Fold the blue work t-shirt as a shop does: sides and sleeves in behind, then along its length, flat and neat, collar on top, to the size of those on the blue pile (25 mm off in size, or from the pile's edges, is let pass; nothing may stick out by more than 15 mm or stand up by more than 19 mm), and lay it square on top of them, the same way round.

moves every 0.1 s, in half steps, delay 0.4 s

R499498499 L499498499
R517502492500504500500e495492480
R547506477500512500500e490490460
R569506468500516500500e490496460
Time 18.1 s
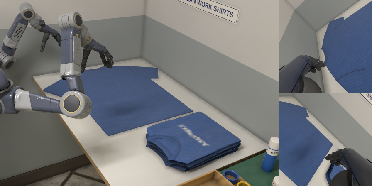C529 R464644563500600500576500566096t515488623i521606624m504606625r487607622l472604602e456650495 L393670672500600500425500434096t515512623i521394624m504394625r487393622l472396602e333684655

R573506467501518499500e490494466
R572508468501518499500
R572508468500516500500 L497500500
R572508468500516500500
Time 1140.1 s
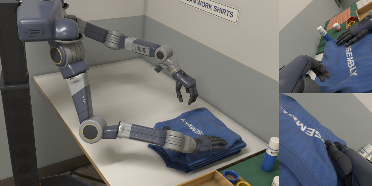C529 R581720524533592520579462548030t556604575i527644597m504654601r482646595l461623585e469683509 L565687581514599491417516553028t515475624i524432626m506431625r490460566l479461560e477645650

L472486485500486500500
Rr501498502 L472486485499488499500e501496501
L471488484500488497500
Rm500496504 L469490485500488497500
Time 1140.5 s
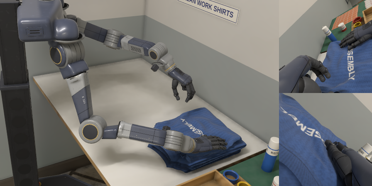C529 R581720524533592520579462548030t556604575i527644597m504654602r482645597l461623585e469683509 L561683578516598492412518543028t515475624i524432626m506431625r490460566l479461560e477645652

L468492483499488499500
L471492484500488500500
L471494484500490500500
L471496484500490500500
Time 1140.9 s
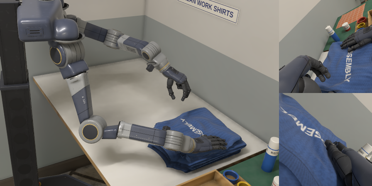C529 R581720524533592520579462548030t556604575i527643597m504654602r482645597l461623585e469683509 L555680575518598494408519534028t515475624i524432626m506431625r490460566l479461560e477645652

L472496485499490499500
Ri500495506m499497503 L474496486499492499500e503498492
Rr501499501 L475498488500494500500
L482500492500496500500
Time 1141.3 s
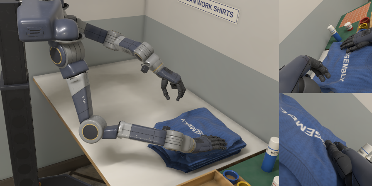C529 R582720524533592520579462548029t556604575i527643597m505653602r482645598l461623585e469683509 L549679571519598495406520526028t515475624i524432626m506431625r490460566l479461560e477646650

L492500497500498500500
hold
hold
hold
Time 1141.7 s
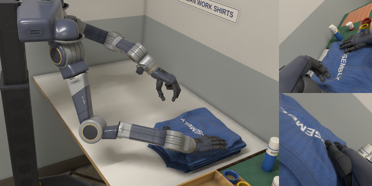C529 R581720524533592520579462548030t556604575i527644597m504653602r482645597l461623585e469683509 L543678568520598495404521521028t515475624i524432626m506431625r490460566l479461560e477646648

hold
Ri500495505 L500500500
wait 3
L496502498
L490504495500502497500
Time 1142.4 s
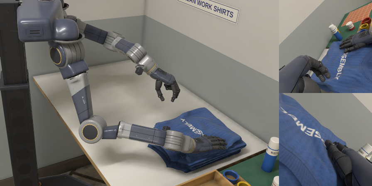C529 R581720524533592520579462548030t556604575i527643597m504653602r482645597l461623585e469683508 L543678568520598496404521520028t515475624i524432626m506431625r490460566l479461560e477647648

L486506494
L486508494497504497500
Rr500499502 L487508493499504496500
L487508493500504497500
L483510491500504497500
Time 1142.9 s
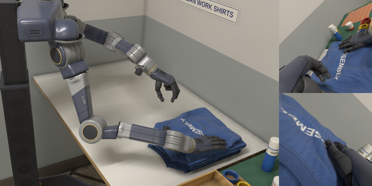C529 R581720524533592520579462548030t556604575i527644597m504653602r482645597l461623585e469683509 L543679567521598496405522521028t515475624i524432626m506431625r490460566l479461560e477647648

L483512491499504496500
Rm500497504 L485512490499504496500
L485512490499506496500
L485514490499506496500
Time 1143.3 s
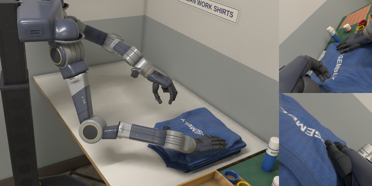C529 R581720524533592520579462548030t556604575i527644597m504653602r482645597l461623585e469683509 L540681565523597494406524523028t515475624i524432626m506431625r490460566l479461560e476649648

Rr501499501 L485514492497506494500
Rm499497504 L486514491
Ri499494506 L486516491499504496500
L486518491499506496500e496508504
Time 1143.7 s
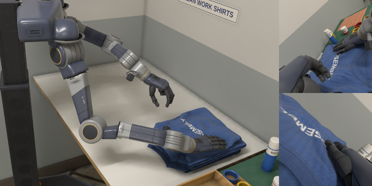C529 R581720524533592520579462548030t556604575i527644597m504654602r482645598l461623585e469683509 L537683563526596493407527526028t515475624i524432626m506431625r490460566l479461560e474652648

L486518491497506494500e494508505
L489518494497506494500
Rm500497502 L487518493499506496500
Ri500495505 L489518491499504496500
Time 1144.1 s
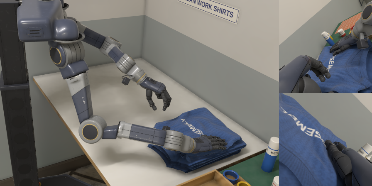C529 R581720524533592520579462548030t556604575i527643597m504654602r483645597l461623585e469683509 L534687560529595491409530529028t515475624i524432626m506431625r490460566l479461560e473655649

Rm500498501r500498501 L489518491497504494500
Rm500497502 L492520491497504494500
Rm500497502 L492520491497504494500
Ri500496505m500497501 L492520491497504494500
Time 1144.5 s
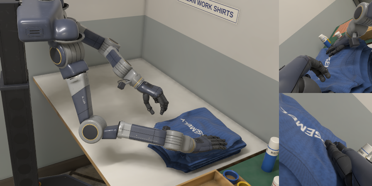C529 R581720524533592520579462548029t556604575i526643597m504653603r483645597l461623585e469683509 L532691559532594488412534533028t515475624i524432626m506431625r490460566l479461560e471657650

Rr500500501 L493520493
Rm500499497 L497520494499502496500
Rm500500498 L497518494497504494500
Rm500498501 L500516497
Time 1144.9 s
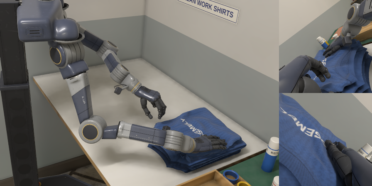C529 R582720524533592520579462548029t556604575i526643597m504652604r483644598l461623585e469683509 L530695556536592486415538535028t515475624i524432626m506431625r490460566l479461560e469661649

Ri500495506m500498502 L503514500
Rm500498502 L501514499e502500496
Ri500494506m500499503 L501514499e502500496
Ri500495506r500498502 L501512499e499502496
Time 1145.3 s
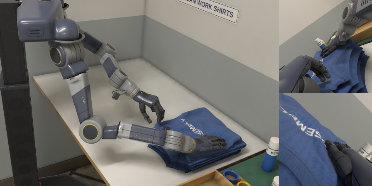C529 R581720524533592520579462548030t556604575i527644596m504653599r482645597l461623585e469683509 L530699554538591483417542537028t515475624i524432626m506431625r490460566l479461560e466664649

Ri500494506m500497504 L501510499e499502496
Rm500497504 L500506500
Ri500495505
Ri500494505m500497504
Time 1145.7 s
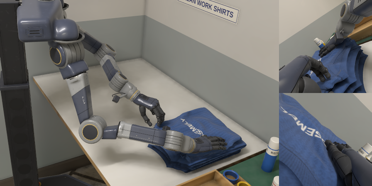C529 R581720524533592520579462548030t556604575i527644597m504654599r482645597l461623585e469683508 L531703554539591483417542537028t515475624i524432626m506431625r490460566l479461560e466665648

Rm500498503
Rm500498503
hold
Ri500495506 L500498500
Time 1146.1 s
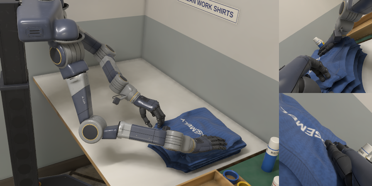C529 R581720524533592520579462548030t556604575i527644597m504653601r482645597l461623585e469683509 L531704554539591483417542537028t515475624i524432626m506431625r490460566l479461560e466665648

Ri500494507r500498502 Lt500498500i500503500m500502500
Ri500494507 L500500500t500496500i500506500m500504500
L500502500t500496500m500504500
Rm500497503 L500502500t500496500i500506500m500504500
Rr500499502 L500502500t500496500i500506500m500504500
L499502499t500496500i500506500m500504500
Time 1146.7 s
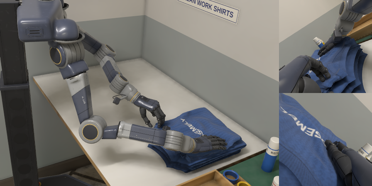C529 R581720524533592519579462548030t556604575i527644596m504654601r482645597l461623585e469683509 L531704553539591483417542537028t515475624i524432626m506432625r490460566l479461560e466665648

Rm500498503 L499502499t500496500i500506499m500504500
L500502500t500496500i500506499m500505500
L500502500t499496500i500506500m500505500
L500502500t499496500m500505500
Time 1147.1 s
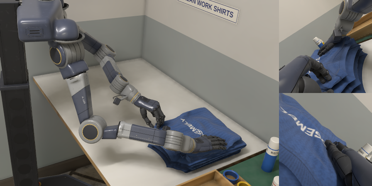C529 R581720524533592520579462548030t556604575i527643597m504653602r482645597l461623585e469683509 L531705553539591483417542537016t515470624i524440626m506437625r490460566l479461560e466665647

L501502499t500496500i500505500m500505500
L500502500t500495500i500506499m500505500
Lt500495500m500506500
Lt500494500m500506500
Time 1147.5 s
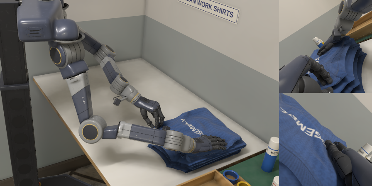C529 R581720524533592520579462548030t556604575i527643597m504654602r482645598l461623585e469683509 L532705553539591483417542537006t515465624i524447625m506442625r490460566l479461560e466665647

Rm500497503r500498501 Lm500507499
Ri500495506 Lt501491497i499503499m500505497
Lt503477490i497508496m499511493r500499498l500500498
Lt505464482i494514493m498518489r500500497
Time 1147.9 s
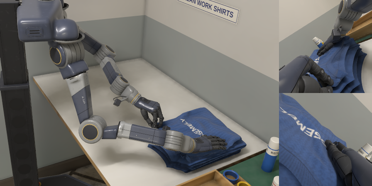C529 R581720524533592520579462548030t556604575i527643597m504654602r482645598l461623585e469683509 L532706553539591483417542537000t515463625i524452625m506446626r490460566l479461560e466665647

Lt506460477i493516491m497521487l501500497
Lt506461478i493515492r500500497
Lt506469481r500500497l501499498
Ll500500498
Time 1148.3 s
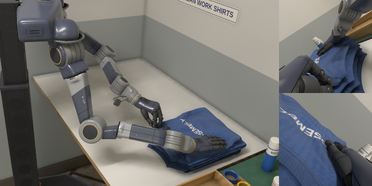C529 R581720524533592520579462548030t556604575i527644597m504653602r482644597l461623585e469683509 L532706553539591483417542537000t515460625i524455624m507447626r490460566l479461559e466665647

Ri500494506 Lr500500497l500500498
Rm501497503 Ll500500498
Rr500499502 L499498501r500499497l500499498
L499496501r500499497l500499498
L498496504l500499498
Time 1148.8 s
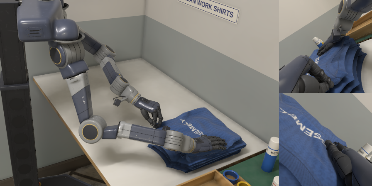C529 R581720524533592520579462548030t556604575i527643597m504653602r482644597l461623585e469683509 L532706553539591483417542537000t514451622i523456624m506450625r490460561l479460555e466665647

L497496506r500499498
L496496504l500499499
L496498504r499499499l500499499
Rm500497503 L496498504r499498499
L496498504
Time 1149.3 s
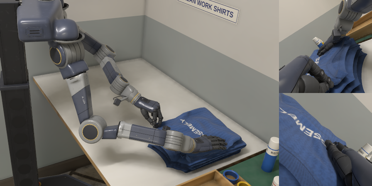C529 R581720524533592520579462548030t556604575i527643597m505653602r482645598l461623585e469683508 L532705553539591483417542537000t514451622i523456624m506450625r490459557l478459552e466665647

L496500507
L496500507
Ri499495505 L496500504
Rm500498504 L496500504
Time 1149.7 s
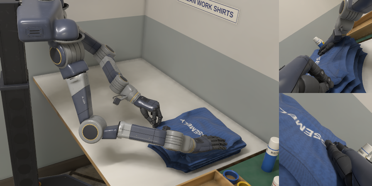C529 R581720524533592520579462548030t556604575i527643597m505653602r482645598l461623585e469683509 L531705554539591483417542537000t514451622i523456624m506450625r490458556l478458551e465666648

hold
hold
hold
L497498503
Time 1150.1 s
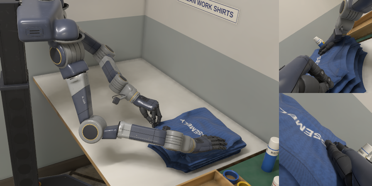C529 R581720524533592520579462548029t556604575i527643597m504653602r482645598l461623585e469683509 L530705555539591483417542537000t514451622i523456624m506450625r490457556l478458551e465666649

Ri500495506m500497503
L496500504
L497500506
L497500506
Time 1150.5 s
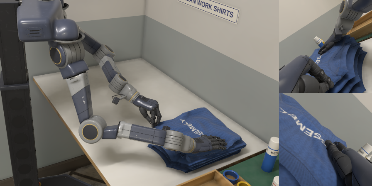C529 R581720524533592520579462548030t556604575i527643597m504654602r482645598l461623585e469683509 L530705555539591483417542537000t514451622i523456624m506450625r490457556l478458551e465666649

Rm500497503
hold
hold
Rm500497503r501499501
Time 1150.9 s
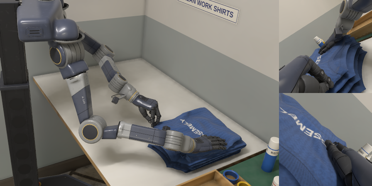C529 R581720524533592520579462548030t556604575i527644597m504654602r482645598l461623585e469683509 L530705556539591483417542537000t514451622i523456624m506450625r490457556l478458551e464666650

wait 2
Ri500494505 Lt506470482
Rr500499501 Lt504481489i497507496m499510493r500501502l500501501
Lt502502499i500492501m500496498r500501504l501501503
Lt501518502i500482502m501486501r500502508l501503506
Lt501521503i500482502m503486501r500501505l501502507
Lm501489501
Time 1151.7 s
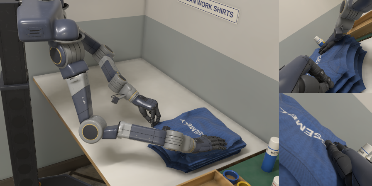C529 R581720524533592520579462548030t556604575i527643597m504654601r483645597l461623585e469683509 L529705556539591483417542537000t514451622i523456624m506450625r490457556l478458551e464667650

Ri500495506m500497504r500499502 Li500493500m501495500r500500502
Ll500500502
Lr500500502
Ri500494507 L497500503501500501500r500500502
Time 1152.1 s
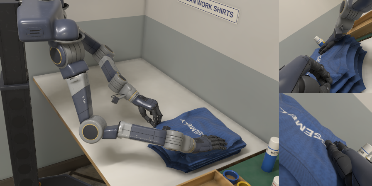C529 R582720524533592520579462548030t556604575i527643596m504653601r482645597l461623585e469683508 L529705556539591483417542537005t515461623i524442625m506440625r490459562l479461557e464667650

L494500503501500504500
Rr500498501 L493498504501500504500r500501501
L493498504503500506500
L494500503503500506500
